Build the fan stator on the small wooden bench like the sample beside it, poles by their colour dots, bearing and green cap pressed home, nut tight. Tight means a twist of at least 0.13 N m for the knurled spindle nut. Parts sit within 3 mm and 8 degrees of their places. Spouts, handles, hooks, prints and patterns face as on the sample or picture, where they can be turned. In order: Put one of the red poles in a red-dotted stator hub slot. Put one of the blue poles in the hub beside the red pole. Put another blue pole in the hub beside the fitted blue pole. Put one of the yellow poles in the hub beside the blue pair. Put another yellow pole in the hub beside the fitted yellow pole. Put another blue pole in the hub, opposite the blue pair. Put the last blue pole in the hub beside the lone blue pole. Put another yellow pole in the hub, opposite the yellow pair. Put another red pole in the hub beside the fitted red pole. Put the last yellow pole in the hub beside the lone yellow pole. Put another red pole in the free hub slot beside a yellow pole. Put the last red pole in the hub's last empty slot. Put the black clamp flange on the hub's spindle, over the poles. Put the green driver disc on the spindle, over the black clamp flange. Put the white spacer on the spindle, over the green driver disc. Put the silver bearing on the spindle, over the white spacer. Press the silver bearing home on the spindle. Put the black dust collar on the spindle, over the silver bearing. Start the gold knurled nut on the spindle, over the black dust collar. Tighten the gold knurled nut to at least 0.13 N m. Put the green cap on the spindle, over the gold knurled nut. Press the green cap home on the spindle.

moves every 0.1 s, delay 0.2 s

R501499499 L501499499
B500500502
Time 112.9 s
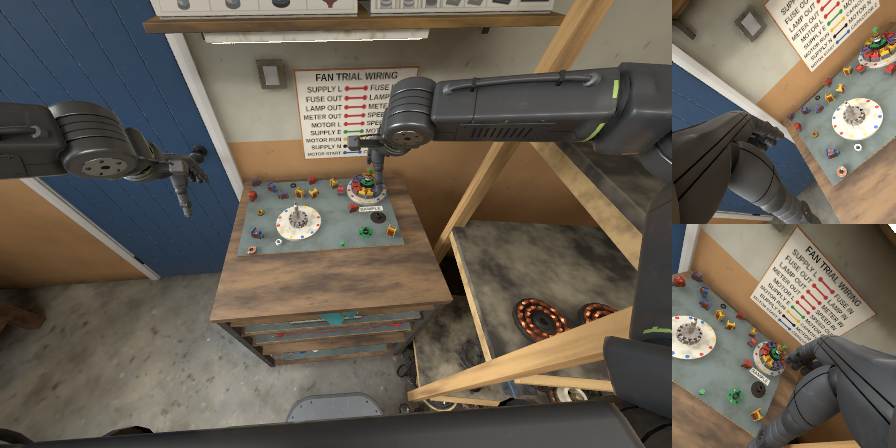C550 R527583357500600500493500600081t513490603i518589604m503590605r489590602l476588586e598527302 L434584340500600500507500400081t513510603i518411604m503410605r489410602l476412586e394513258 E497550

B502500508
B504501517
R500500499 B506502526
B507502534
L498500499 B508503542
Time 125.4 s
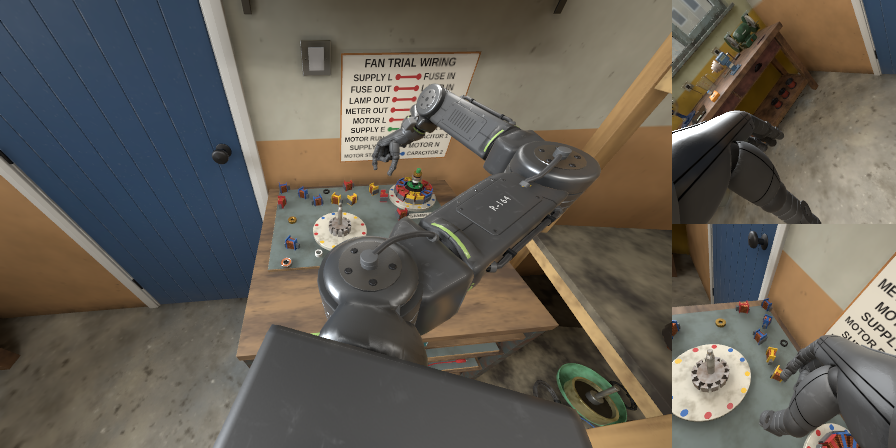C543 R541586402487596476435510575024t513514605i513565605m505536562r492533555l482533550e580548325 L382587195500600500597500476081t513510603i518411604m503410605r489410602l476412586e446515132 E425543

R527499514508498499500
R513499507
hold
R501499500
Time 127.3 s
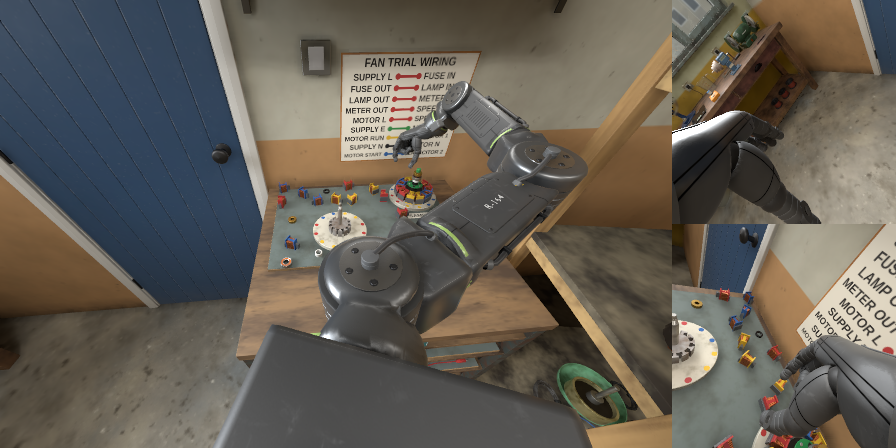C543 R555586410490599490430500571024t513514605i513565605m505536562r492533555l482533550e579549327 L382586195500600500597500476081t513510603i518411604m503410605r489410602l476412586e446515132 E425543

R506520493507478495500e499505501
R506521493507478495500e498502503
R505520493507478496500e498500503
R506520493508478496500e499501501
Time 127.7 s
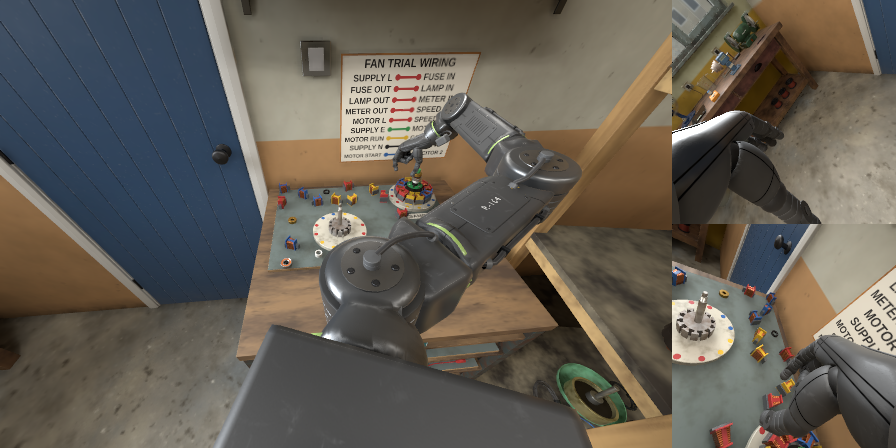C543 R557593409497600495416500554024t513514605i513565605m505536562r492533555l482533550e578551327 L382587195500600500597500476081t513510603i518411604m503410605r489410602l476412586e446515132 E425543

R505520493508478497500e499504502 L500499499
R506521494508478497500e498506503
R505521494508478498500e498508503
R505521494508478498500e498510503
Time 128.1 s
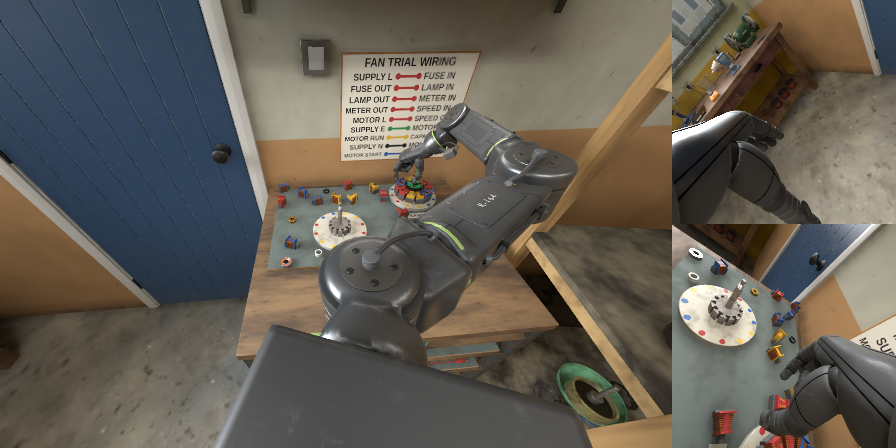C543 R559599407501600504405500532024t513514605i513565605m505536562r492533555l482533550e578551328 L382586195500600500597500476081t513510603i518411604m503410605r489410602l476412586e446515132 E425543

R504522494509478499500e496508505
R504522495509478499500e497507505
R504522495509478500500e496511506
R504521496509478500500e495514506
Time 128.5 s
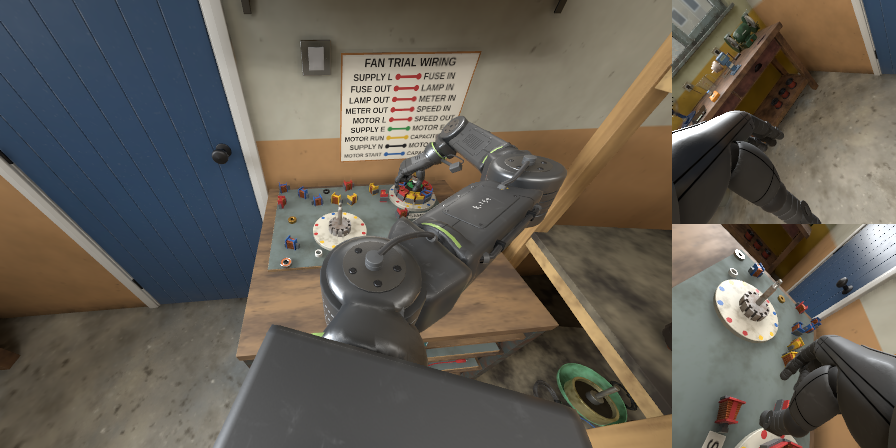C543 R561607406501599513400500507024t513514605i513565605m505536562r492533555l482533550e577554329 L382586195500600500597500476081t513510603i518411604m503410605r489410602l476412586e446515132 E425543

R504522496508479501500e493511508
R503522497507482501500e492508510
R502519498505488501500 Le500501499
R501515498503493500500e496504505
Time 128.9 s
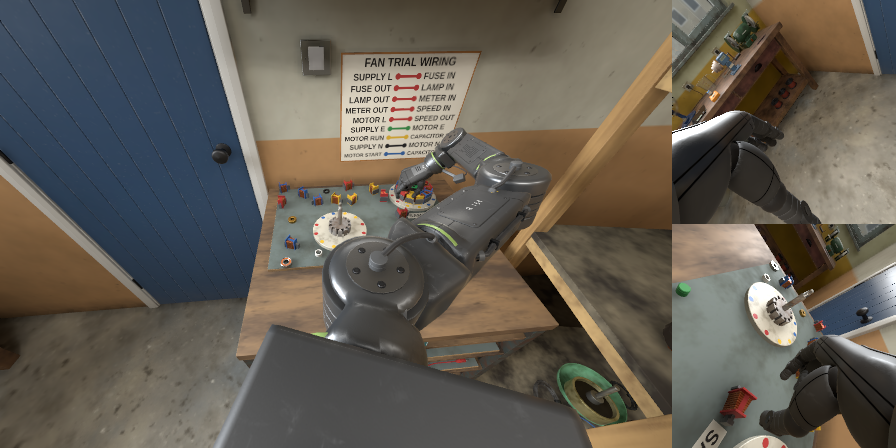C543 R562614405495597523401499483024t513514605i513565605m505536562r492533555l482533550e576558331 L382586195500600500597500476081t513510603i518411604m503410605r489410602l476412586e446515132 E425543

R500509499
hold
R500501499
hold
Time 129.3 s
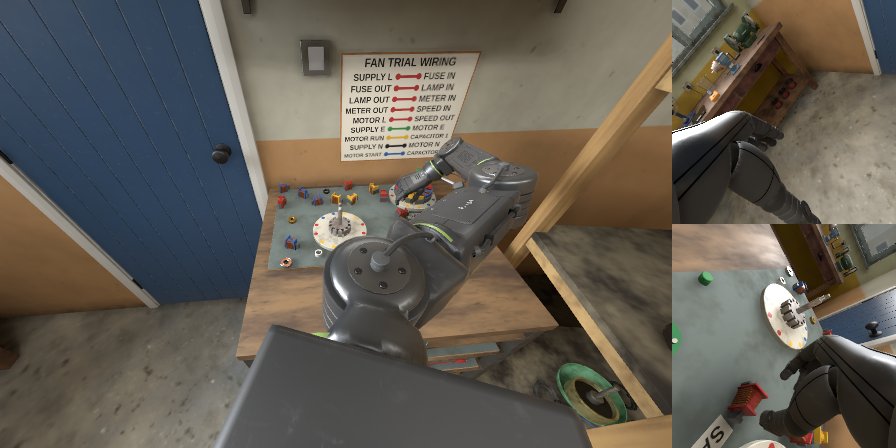C543 R562619405493596526403500475024t513514605i513565605m505536562r492533555l482533550e574560333 L382586195500600500597500476081t513510603i518411604m503410605r489410602l476412586e446516131 E425543

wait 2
R502507500500501500500
R503515501
R503519501
R502518501500501500500
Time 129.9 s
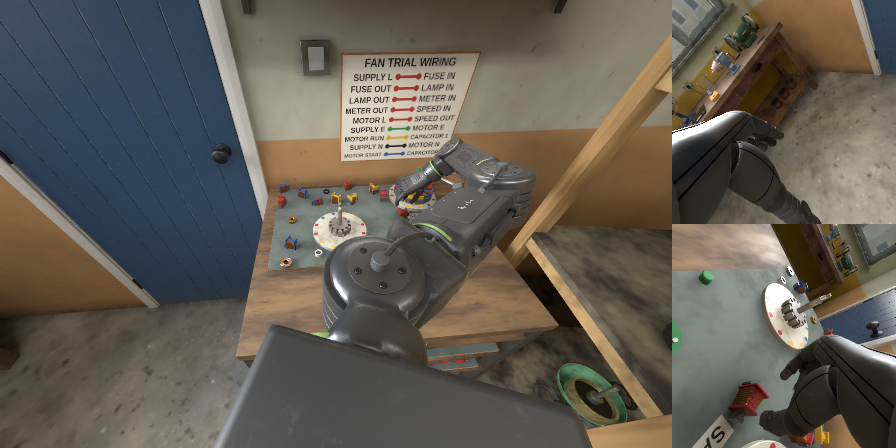C543 R562620405493596525403500475024t513514605i513565605m505536562r492533555l482533550e574560333 L382587195500600500597500476081t513510603i518411604m503410605r489410602l476412586e446516131 E425543

R501513501
R501509500t500503500i500498500
R500505499t500509500i500492500
R500503499t500511500i500489500
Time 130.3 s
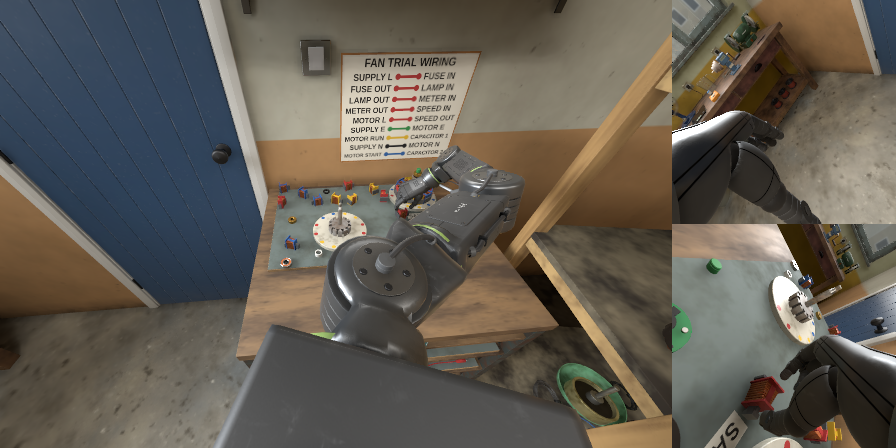C543 R563626406493597525403500476024t513514605i513565605m505536562r492533555l482533550e572564334 L382586195500600500597500476081t513510603i518411604m503410605r489410602l476412586e446516131 E425543

Rt500502500i500498500l500500499
Rt500505499i500495499m500500498r500501498l500500498
Rt501507498i501493498m500500497r500500497
Rl501500498
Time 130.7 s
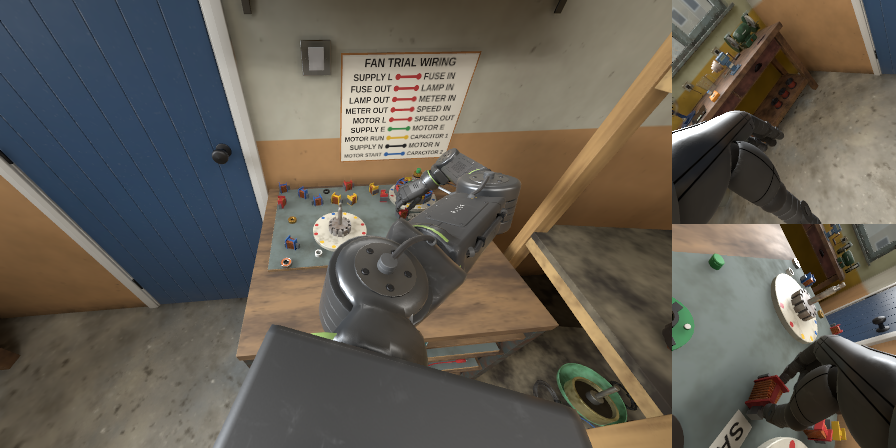C543 R563628406493596525403500476015t513521605i513559606m505536562r492533555l482533550e572565335 L382587195500600500597500476081t513510603i518411604m503410605r489410602l476412586e446516131 E425543

Rt501509498i501491498m500500497r500500498l501500498
Rr500500498
R500496499m500500497r500500498l500500498
R500490499r500500498l500500498
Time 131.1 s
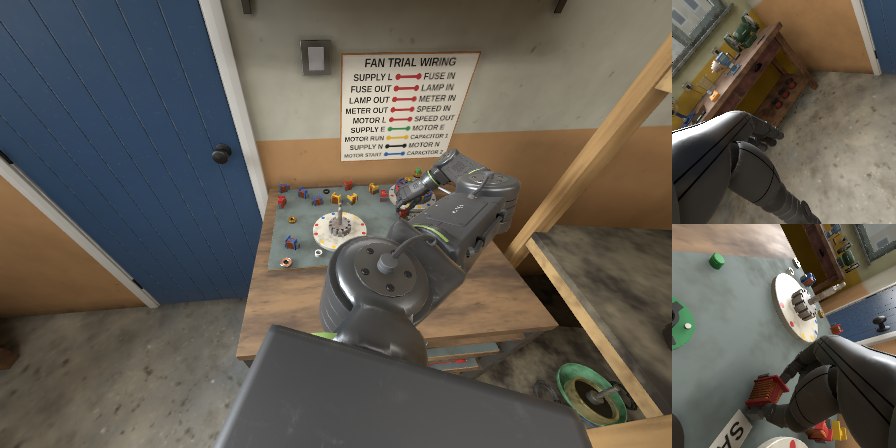C543 R563628406494597525403500476013t513521604i513558605m505536558r492534552l483533547e572565335 L382587195500600500597500476081t513510603i518411604m503410605r489410602l476412586e446516131 E425543

R495482499500502500500
R487474498500504500500m500500498r500500498l500501498
R474470498500506500500e514476485
R459468496500509500500e515472485
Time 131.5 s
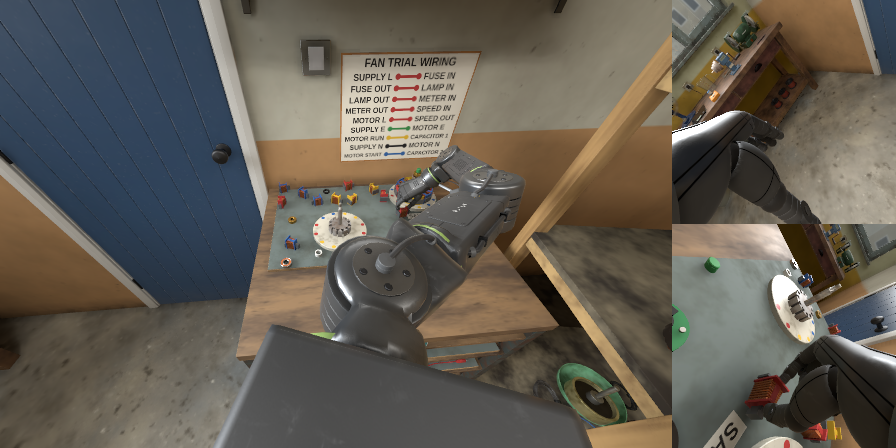C543 R562625406494597525403500477013t513521604i513558605m505536556r492533550l482533545e572564334 L382586195500600500597500476081t513510603i518411604m503410605r489410602l476412586e446516131 E425543

R447471496500510500500t500509498m500501498r500501499l500501499e511471485
R439475494500512500500e508471488
R435480493500512501500e503473494
R433484492500513501500e499474498
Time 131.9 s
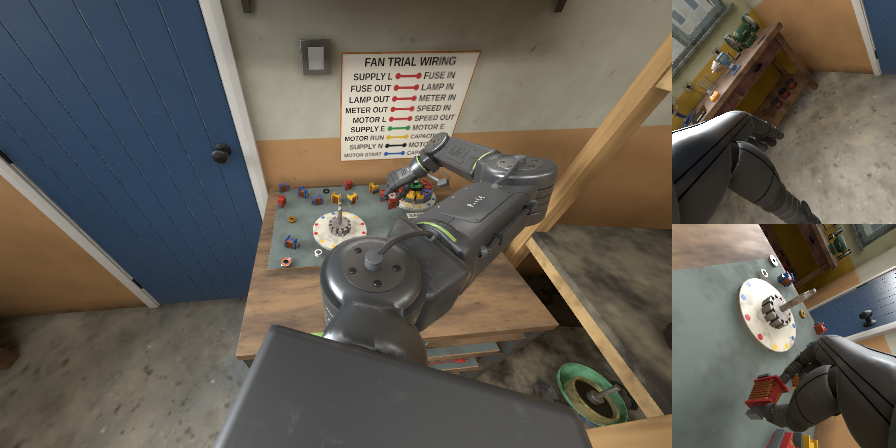C543 R549615405497597526401501487013t513521604i513558605m505537554r492534548l482534544e577555330 L382586195500600500597500476081t513510603i518411604m503410605r489410602l476412586e446516132 E425543

R432487490500512501500r499501499l500501499e494473503
R432491489500512501500e489472508
R432494487501512501500e484469512
R432497485501513501500e478464515
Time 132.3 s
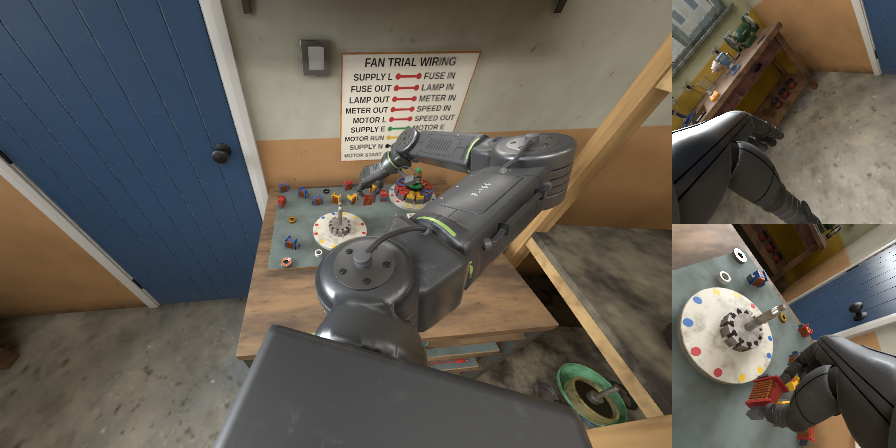C543 R528610403501597526400501501014t513521604i513558605m505537553r492535548l482535543e577546329 L382586195500600500597500476081t513510603i518411604m503410605r489410602l476412586e446515131 E425543

R437502482501512501500e472463518
R443507479500511501500
R455513477500509501500
R469517478500507502500
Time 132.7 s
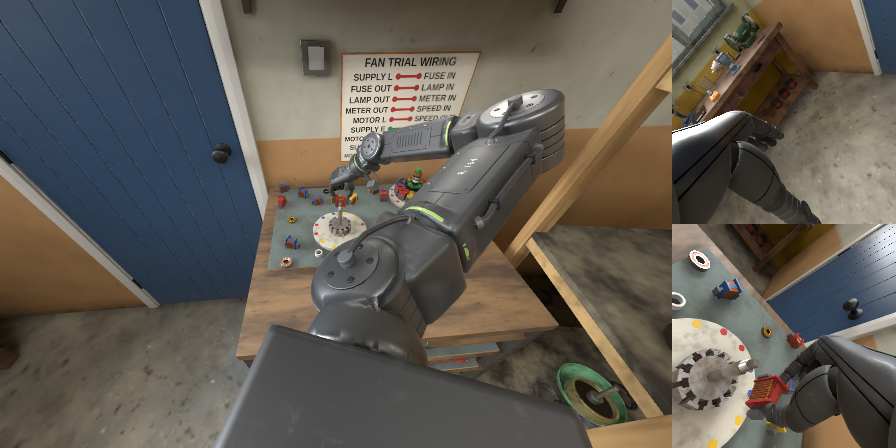C543 R507609398505596526401501515014t513521604i513558605m505537553r491535547l482535543e570535333 L382586195500600500597500476081t513510603i518411604m503410605r489410602l476412586e446515131 E425543

R482517482
R492514488500502501500
R498509494
R500505497
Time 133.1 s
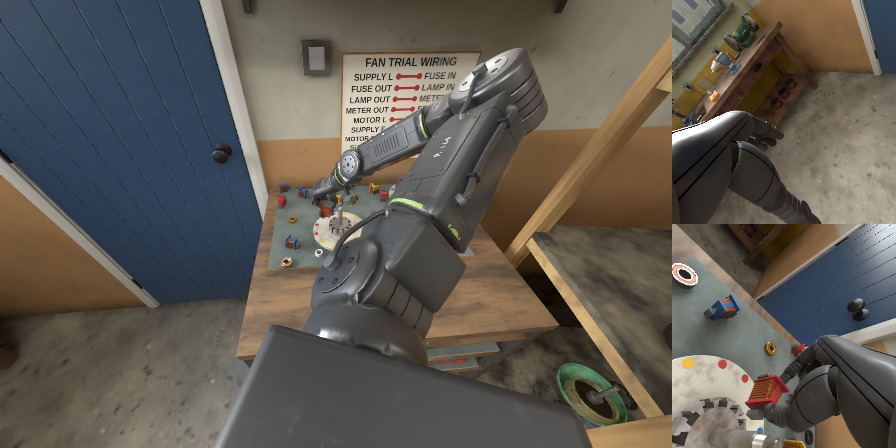C543 R497614392506597525402500522014t513521604i513558605m505537553r491535547l482535543e561526338 L382586195500600500597500476081t513510603i518411604m503410605r489410602l476412586e447515131 E425543

hold
hold
hold
hold
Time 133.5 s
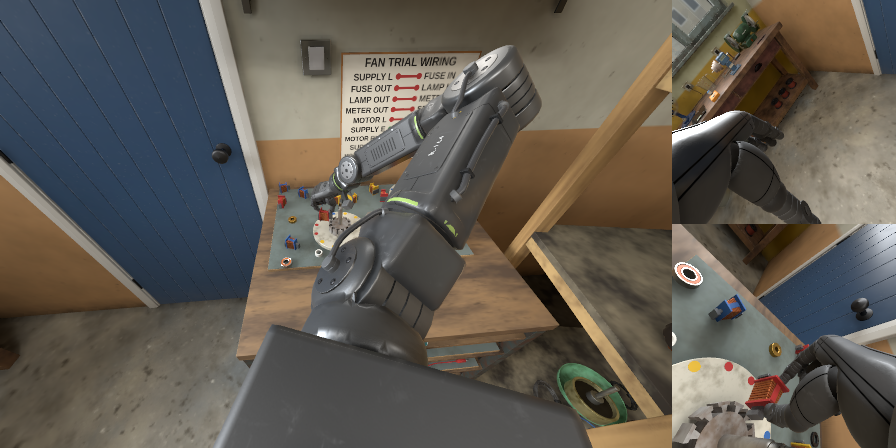C543 R496617391506597525403500522014t513521604i513558605m505537553r491535547l482535543e558525339 L382586195500600500597500476081t513510603i518411604m503410605r489410602l476412586e447515131 E425543

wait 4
R501499499500501500500
R500501498
R499502498
R500503498500501500500
R501504499
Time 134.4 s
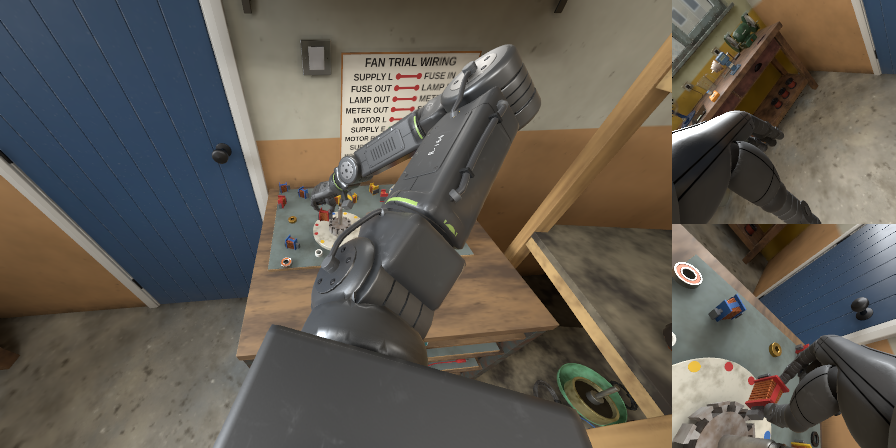C543 R496617391506597525403500523014t513521604i513558605m505537553r491535547l482535543e558525339 L382586195500600500597500476081t513510603i518411604m503410605r489410602l476412586e447515131 E425543

R502504499
R502504499
R501505499
R501505499
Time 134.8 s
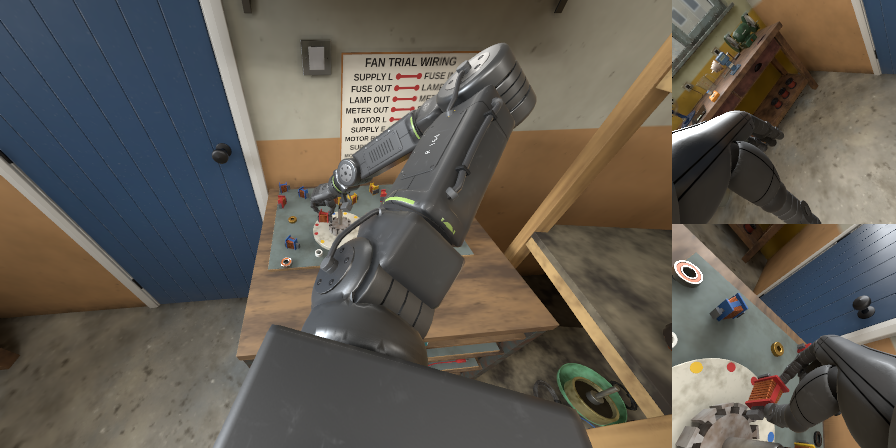C543 R496618391506597525403500524014t513521604i513558605m505537553r491535547l482535543e557525340 L382586195500600500597500476081t513510603i518411604m503410605r489410602l476412586e447515131 E425543

R501506499
R501506499
R501506499
R501506499
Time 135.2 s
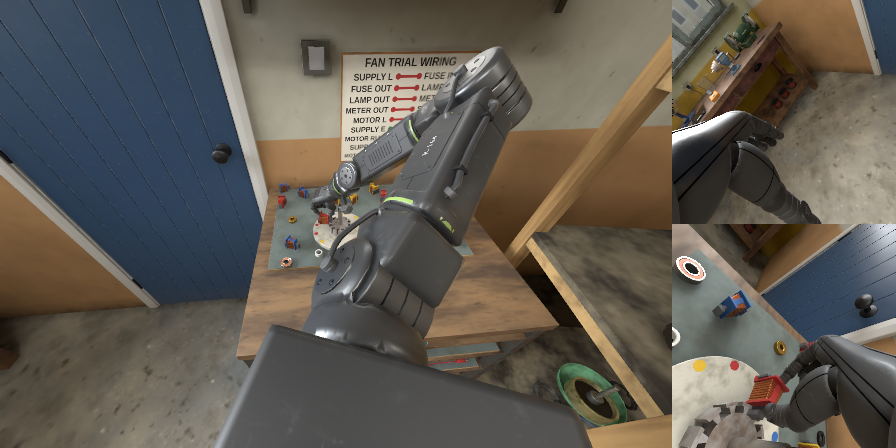C543 R496620391506597525403500524014t513522604i513558605m505537553r491535547l482535543e556526341 L382586195500600500597500476081t513510603i518411604m503410605r489410602l476412586e447515131 E425543

R501506499
R501506499t501504499i501496499
Rt500499500i500499500
R501502499i500501500
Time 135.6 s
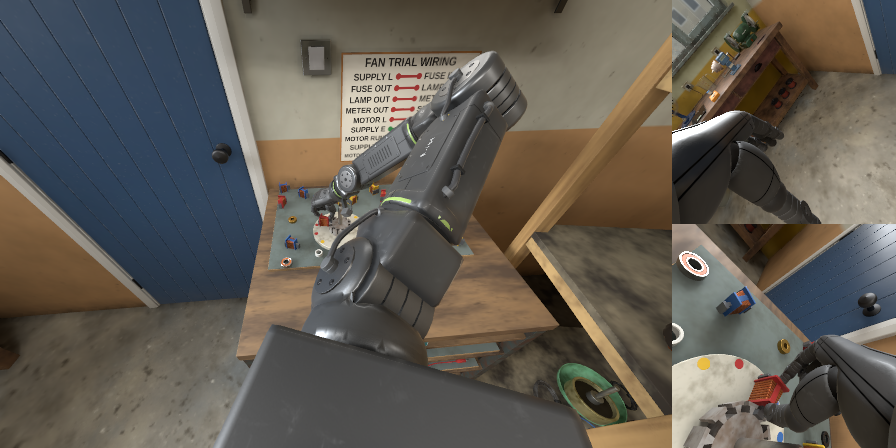C543 R496622391506597525403500524014t513522604i513558605m505537553r491535547l482535543e556527342 L382586195500600500597500476081t513510603i518411604m503410605r489410602l476412586e447515131 E425543

Rt500499500i500502500
Rt500498500i500502500
Ri500502500
Rt500497500m500500501r500500501l500499501
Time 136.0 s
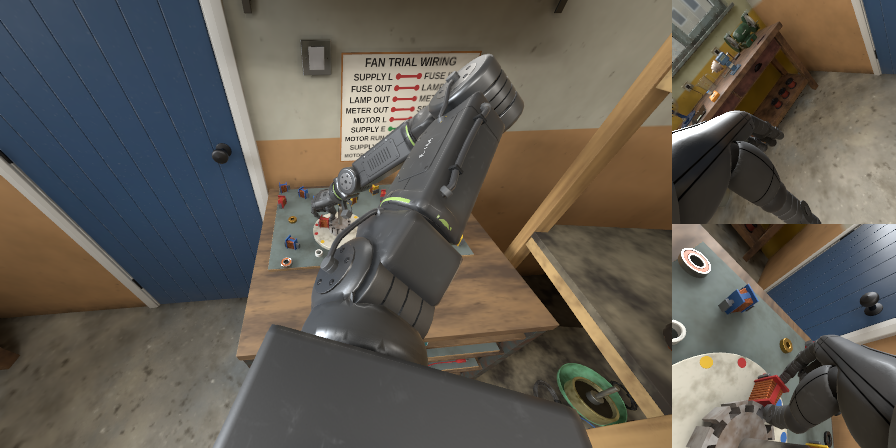C543 R496624391506597525403500524016t513520604i513560605m505537553r491535547l482535543e556528343 L382586195500600500597500476081t513510603i518411604m503410605r489410602l476412586e447515131 E425543

Rm500499505
R500498499t500498500m500499506r500499505l500498504
R499493500m500499506r500499504l500499503
R497486502501500500500m500500504l501499505
R490481510504497500500m500500503r500500502
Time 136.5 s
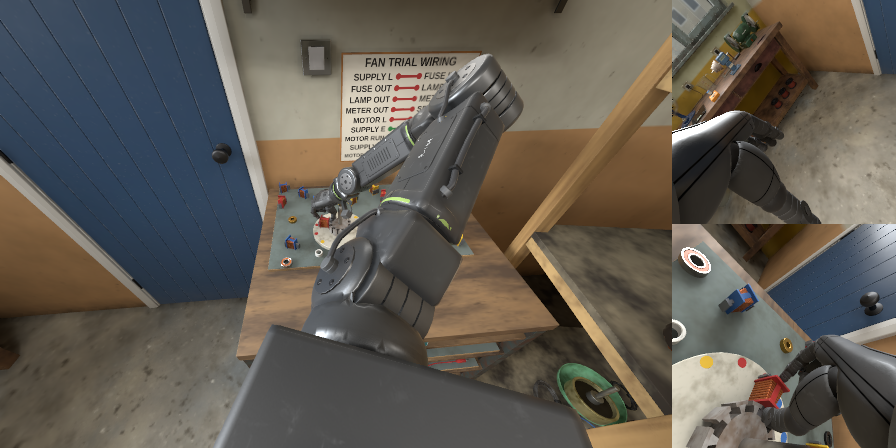C543 R496624391506597525403500524020t513517604i513562605m505536557r491535549l481534544e556528343 L382586195500600500597500476081t513510603i518411604m503410605r489410602l476412586e447515131 E425543

R481479519507493499500t500497500i500503500l501499502
R471480531511490498500r500500502l500500501
R464484541513487498500r500500502l500500501
R459488549515485498500e481528522
